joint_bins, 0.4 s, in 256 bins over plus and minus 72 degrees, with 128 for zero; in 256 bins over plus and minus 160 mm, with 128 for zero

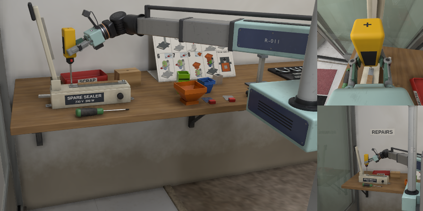R joints -39 88 166 166 65 -63 100, 624 703 980, -17 90 -39, 98 19 0, 41. Torso joints 605. Base. Camera -733 817 1296, 88 -31 -37, -32 -95 3

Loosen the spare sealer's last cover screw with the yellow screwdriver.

128 128 128 128 128 128 128 84 128 128 128 128
